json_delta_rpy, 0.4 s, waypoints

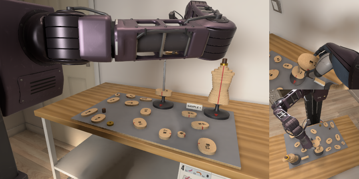R 578 -292 289, 2 42 -91, 100 -6 0, 35, tips 13 5 105, 13 68 105, 5 38 53, -8 35 48, -18 34 43. Base. Camera -207 -421 360, 87 37 -31, 39 -92 -1

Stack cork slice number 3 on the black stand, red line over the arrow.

{"arm": {"position": {"x": 22.5, "y": 45.6, "z": -5.9}, "rotation": {"roll": -2.4, "pitch": 0.2, "yaw": -0.4}, "grip": 0.25, "thumb": {"thumb_x": 0.9, "thumb_y": 14.7, "thumb_z": -0.9}, "index": {"index_x": 1.2, "index_y": -13.7, "index_z": -1.8}, "middle": {"middle_x": 0.0, "middle_y": 0.0, "middle_z": -0.1}, "ring": {"ring_x": -0.1, "ring_y": 0.1, "ring_z": -0.2}, "little": {"little_x": 0.3, "little_y": 0.0, "little_z": 0.0}}, "base": {"forward": 0.1, "left": 0.1, "turn_left": 0.0}}
